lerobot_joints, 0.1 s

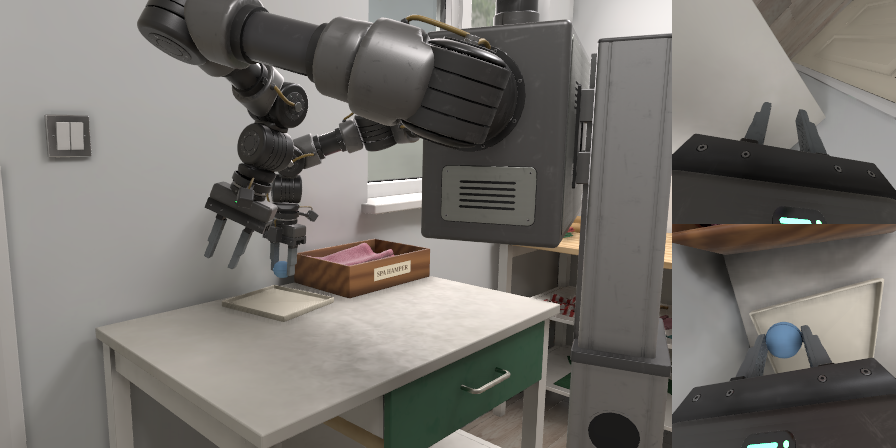R joints 88 23 -114 56 -65 8 48, 664 -310 74, 9 -2 -100, -97 21 -9, 47. L joints 109 7 -115 114 -75 -11 124, 520 113 201, 38 13 -91, 87 30 40, 36. Torso joints 752. Base. Camera -108 894 410, 45 -88 -15, -89 -46 0
{"right_j1.pos": 88.5, "right_j2.pos": 23.0, "right_j3.pos": -114.2, "right_j4.pos": 56.2, "right_j5.pos": -64.8, "right_j6.pos": 8.3, "right_j7.pos": 48.4, "right_grip.pos": 43, "left_j1.pos": 109.4, "left_j2.pos": 7.4, "left_j3.pos": -115.3, "left_j4.pos": 114.5, "left_j5.pos": -75.1, "left_j6.pos": -11.3, "left_j7.pos": 124.1, "left_grip.pos": 33, "t1.pos": 752.0, "forward.pos": 0.0, "left.pos": 0.0, "turn_left.pos": 0.0}

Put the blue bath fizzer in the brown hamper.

{"right_j1.pos": 91.6, "right_j2.pos": 26.6, "right_j3.pos": -112.5, "right_j4.pos": 62.2, "right_j5.pos": -68.2, "right_j6.pos": 7.6, "right_j7.pos": 50.3, "right_grip.pos": 40, "left_j1.pos": 109.4, "left_j2.pos": 7.3, "left_j3.pos": -115.3, "left_j4.pos": 114.5, "left_j5.pos": -75.1, "left_j6.pos": -11.3, "left_j7.pos": 124.3, "left_grip.pos": 33, "t1.pos": 751.9, "forward.pos": 0.0, "left.pos": 0.0, "turn_left.pos": 0.0}
